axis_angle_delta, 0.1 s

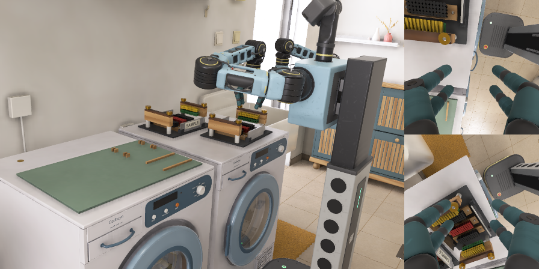R 330 -238 1057, 0 0 -100, -89 45 0, 60, tips 18 -38 131, 19 38 131, -19 38 131, -19 -38 131. L 305 69 1057, 0 0 -100, -99 -14 0, 59, tips 18 38 131, 19 -38 131, -19 -37 131, -19 38 131. Base. Camera -478 1460 1420, 56 -77 -30, -80 -60 6

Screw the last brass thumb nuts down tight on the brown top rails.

done
